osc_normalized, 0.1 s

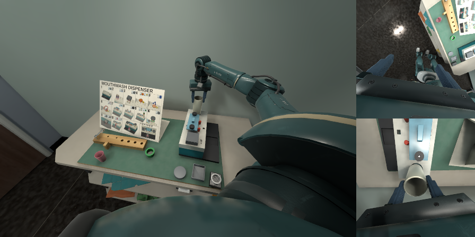R 520 -488 226, 0 0 -100, 55 84 0, 53. L 392 278 620, 0 0 -100, 0 -100 0, 110. Base. Head -35 42. Camera 98 -48 618, 61 -43 -67, -57 -82 0

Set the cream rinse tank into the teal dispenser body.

[0.000, -0.001, -0.022, 0.000, 0.000, 0.000, 0.15, 0.000, 0.000, 0.000, 0.000, 0.000, 0.000, -1.00, 0.000, 0.000, 0.000, 0.000, 0.000]
